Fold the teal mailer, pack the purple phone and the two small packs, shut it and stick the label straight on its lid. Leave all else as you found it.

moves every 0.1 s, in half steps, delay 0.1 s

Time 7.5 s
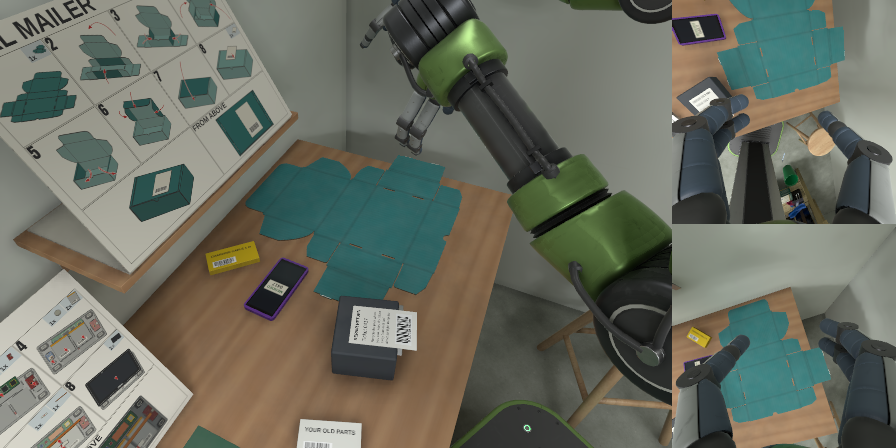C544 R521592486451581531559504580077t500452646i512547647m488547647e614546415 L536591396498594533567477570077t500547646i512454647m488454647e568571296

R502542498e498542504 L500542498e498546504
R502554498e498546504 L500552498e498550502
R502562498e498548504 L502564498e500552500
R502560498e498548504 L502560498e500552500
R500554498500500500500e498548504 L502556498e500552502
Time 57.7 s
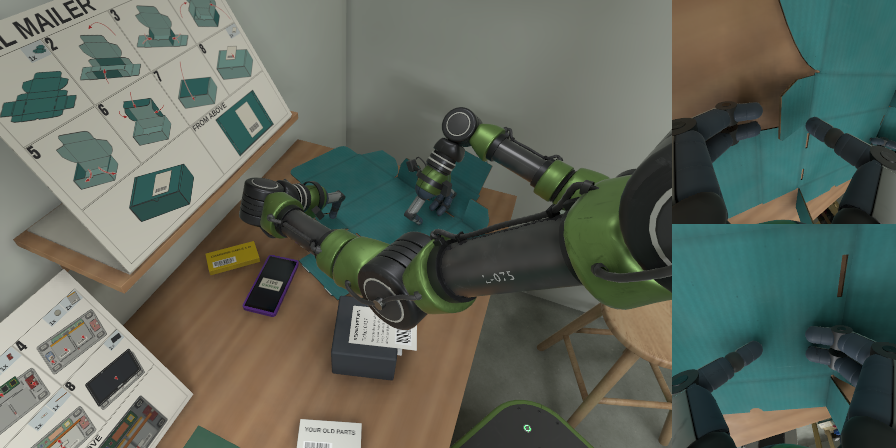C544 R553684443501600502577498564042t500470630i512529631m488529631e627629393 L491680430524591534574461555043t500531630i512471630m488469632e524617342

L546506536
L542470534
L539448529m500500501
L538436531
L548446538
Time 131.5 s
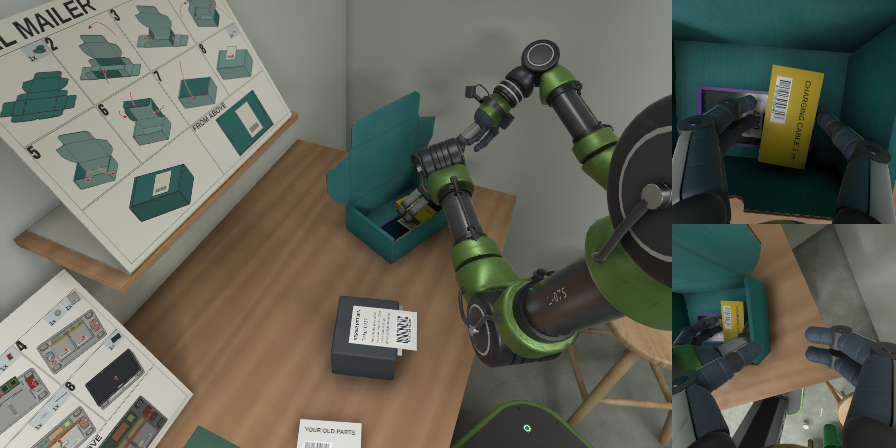C544 R574653468467594507570520568042t500470629i512529631m488529631e639630400 L546678444471593524575506565070t500547646i512459647m488462646e561631333

Li500504500
Lm500495501
L502500498
Lt500501499m500496501
Lt500500499
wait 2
Lt500501500
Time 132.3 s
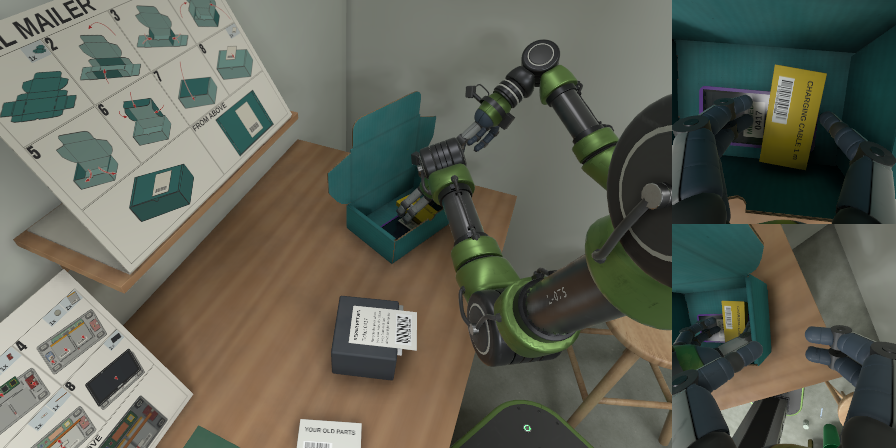C544 R574653467467594507570520568042t500470629i512529631m488529631e639630400 L546678444471593524575506565074t500549645i512458647m488457647e561631334

Lt500501500
Lt500500501m500498501
hold
hold
hold
Lm500499500
hold
Lm500500501
Lm500501500
Lt500500499
Lt500499499
hold
hold
Lm500501500
Lt500501500
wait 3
Lt500501501m500502500
hold
Lt500501501
Lt500499500
Lt500496500
Lt500494499m500503500
hold
Lt500497500
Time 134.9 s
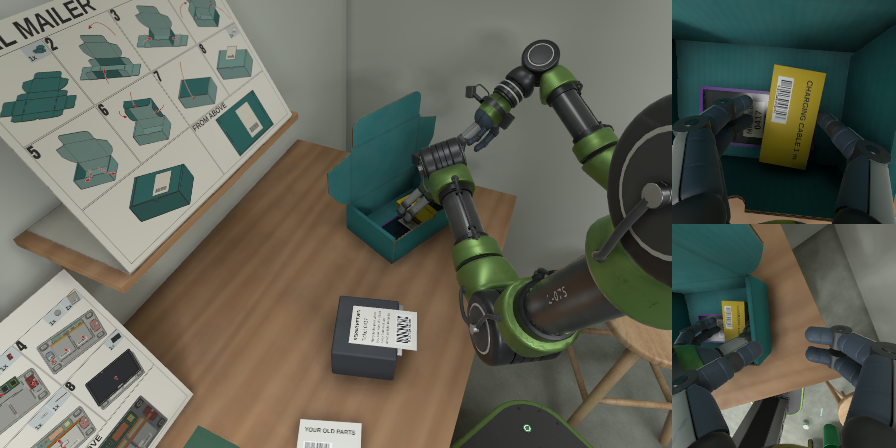C544 R574653467467594507570520568042t500470629i512529631m488529631e639630400 L546678444471593524575507565070t500545646i512458647m488458647e561631334

hold
L500498498m500503500
L500492498
L500480498m500503500
L498456498m500501500
L498428498m500499500
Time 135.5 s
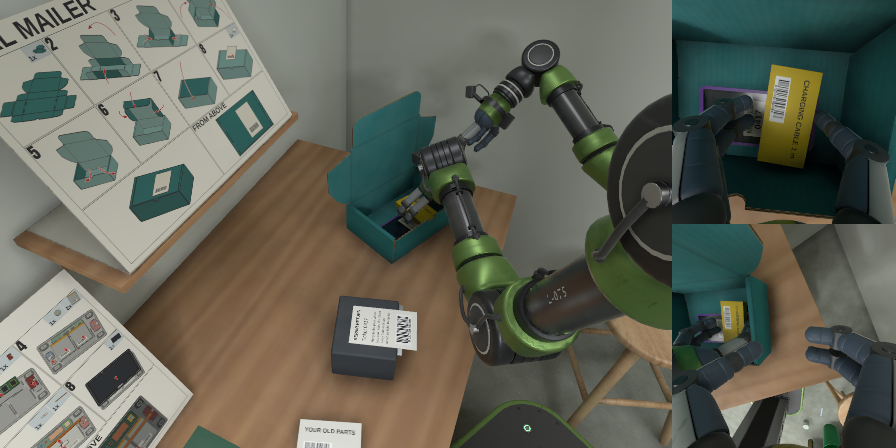C544 R574653468467594507570520568042t500470629i512529631m488529631e639630400 L547677444471593524575507565067t500543646i512458647m488460646e561631334

L498406498
L500398498m500498500
L500414498
L500446498
hold
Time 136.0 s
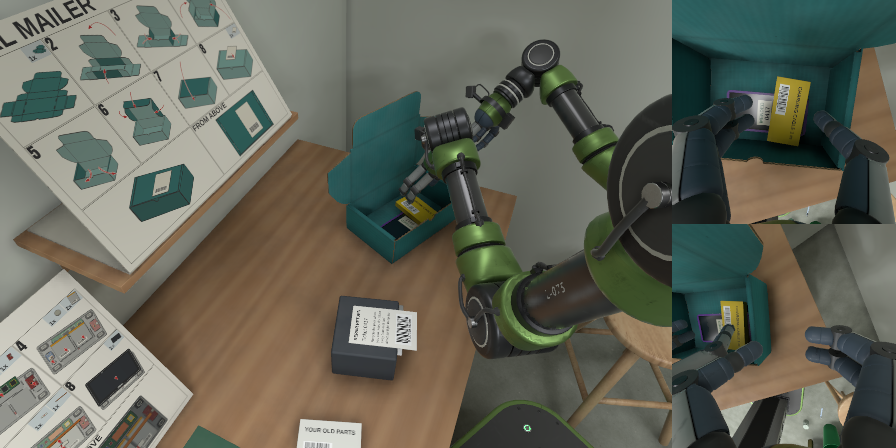C544 R575653467467594507570520568042t500470629i512529631m488529631e639630400 L546660444471593524575506565067t500543646i512458647m488459646e560630336

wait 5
L498498498
hold
hold
L502512500497506496500
L506524503491512491500
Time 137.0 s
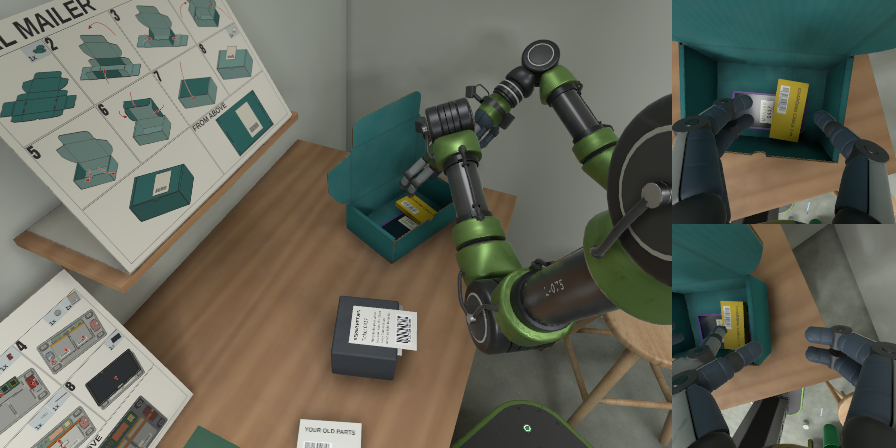C544 R574653468467594507570520568042t500470629i512529631m488529631e639630400 L546657444471593524575506565067t500543646i512458647m488459646e560630337

L508534503488518486500
L508538503486518484500
L506546501489514489500
L502552498
L502556496
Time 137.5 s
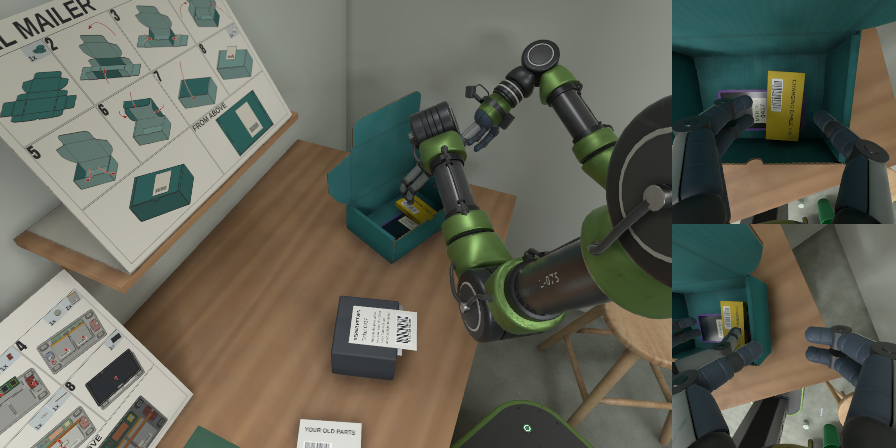C544 R574653468467594507570520568042t500470629i512529631m488529631e639630400 L548665445482596519582505557067t500543646i512458647m488459646e558628341

L501558496
L500554498
L500548498
L500536498
L500522498
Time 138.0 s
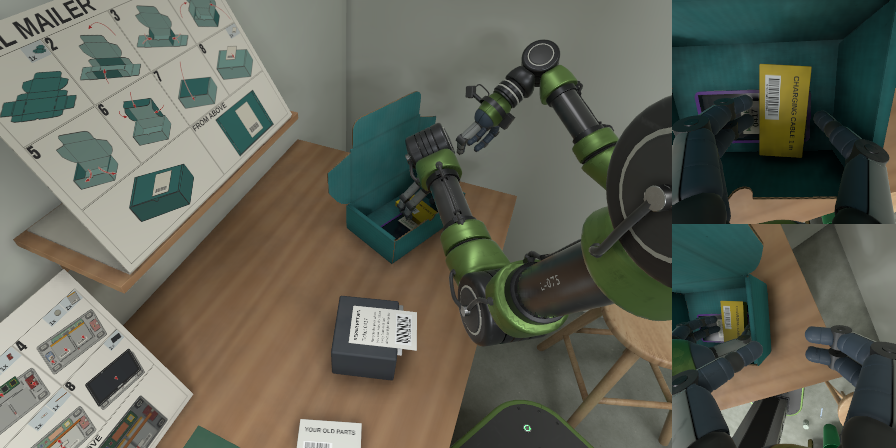C544 R574653467467594507570520568042t500470629i512529631m488529631e639630400 L548677445482597518583505556067t500543646i512458647m488459646e558629340

L500512498t500501500
hold
hold
hold
Lt500495500i500505500m500505501
hold
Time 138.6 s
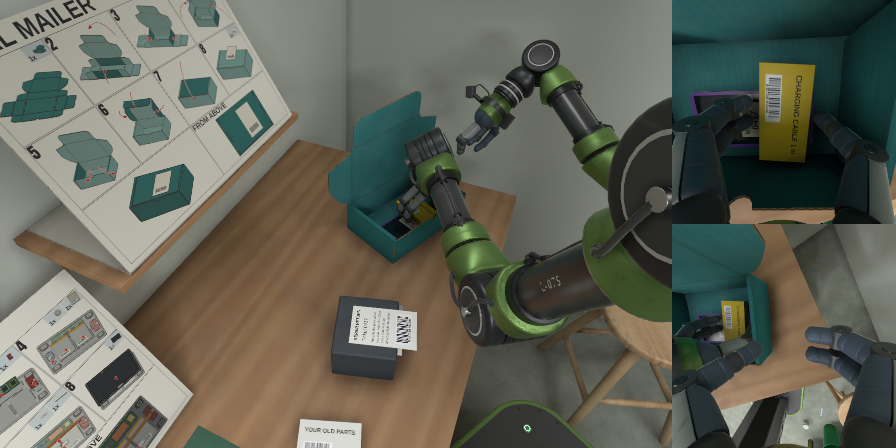C544 R574653467467594507570520568042t500470629i512529631m488529631e639630400 L548678445482597519583505556067t500543646i512458647m488458646e558629340

Li500505500
Lt500495500i500505500m500505501
Lt500495500i500505500
Lt500495500i500505500m500501501
Lt500495500i500505500
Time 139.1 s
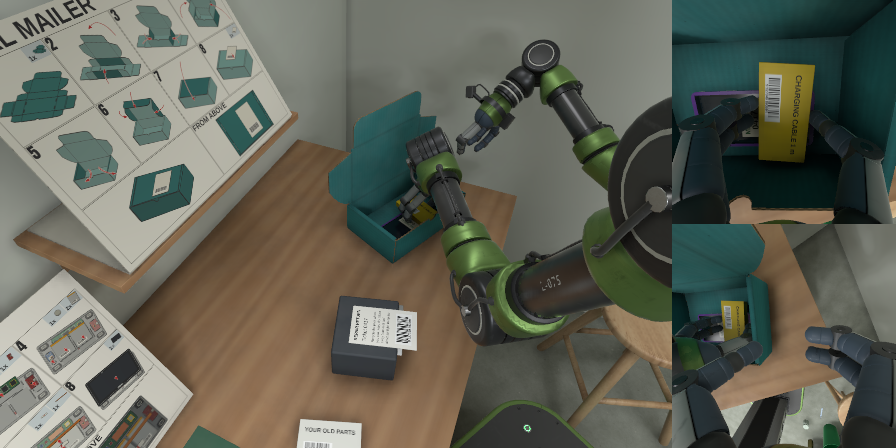C544 R575653467467594507570520568042t500470629i512529631m488529631e639630400 L548678445481597518583506556057t500536646i512465647m488459646e558629340

Lt500497499i500502500m500503500
Lt500494498i500505499m500507500
Lt500490498i500508499m500510500
Lt500491498m500510500
L500504498i500509499
L500502498
